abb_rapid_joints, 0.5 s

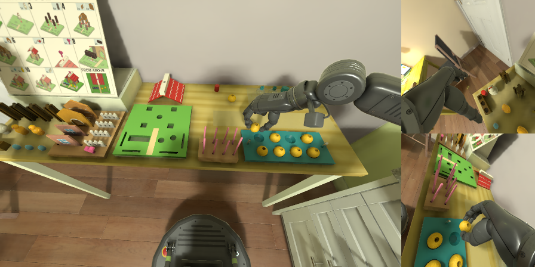R joints 107 63 -93 118 97 -53 -6, 457 -169 866, 0 1 -100, 50 86 1, 25, tips 15 26 124, 24 66 125, 6 66 125, -10 41 61, -22 40 56. L joints 121 84 -91 74 51 -96 67, 416 722 958, 0 0 -100, -8 -100 0, 96, tips 15 12 123, 21 -106 124, 4 -106 125, -13 -107 122, -28 -104 102. Torso joints 169. Base. Camera 163 3 1238, 57 2 -82, 2 -100 0
T_ROB_R: MoveAbsJ [106.8,63.2,-93.3,118.5,97.0,-53.4,-5.7], vmax, fine, tool0;
T_ROB_R: g_MoveTo 25.1;
T_ROB_R: Set_thumb [14.9,26.0,124.3];
T_ROB_R: Set_index [23.8,65.8,125.4];
T_ROB_R: Set_middle [6.3,66.3,125.2];
T_ROB_R: Set_ring [-9.6,40.7,61.3];
T_ROB_R: Set_little [-21.5,40.0,55.7];
T_ROB_L: MoveAbsJ [120.8,84.1,-91.1,74.2,51.0,-96.1,66.9], vmax, fine, tool0;
T_ROB_L: g_MoveTo 96.0;
T_ROB_L: Set_thumb [15.1,12.0,123.1];
T_ROB_L: Set_index [21.1,-105.7,124.2];
T_ROB_L: Set_middle [4.0,-106.2,125.3];
T_ROB_L: Set_ring [-12.5,-106.9,121.6];
T_ROB_L: Set_little [-28.1,-104.4,102.2];
Set_torso [169.3];
Set_base [0.0,0.0,0.0];

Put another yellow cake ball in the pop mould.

T_ROB_R: MoveAbsJ [104.3,68.0,-93.6,120.1,97.3,-52.5,-10.0], vmax, fine, tool0;
T_ROB_R: g_MoveTo 9.8;
T_ROB_R: Set_thumb [15.1,30.7,123.6];
T_ROB_R: Set_index [23.5,63.7,125.0];
T_ROB_R: Set_middle [6.2,64.2,124.6];
T_ROB_R: Set_ring [-9.6,41.1,60.8];
T_ROB_R: Set_little [-21.5,40.0,54.8];
T_ROB_L: MoveAbsJ [120.8,84.0,-91.2,74.1,51.0,-96.0,66.9], vmax, fine, tool0;
Set_base [0.1,0.2,0.0];
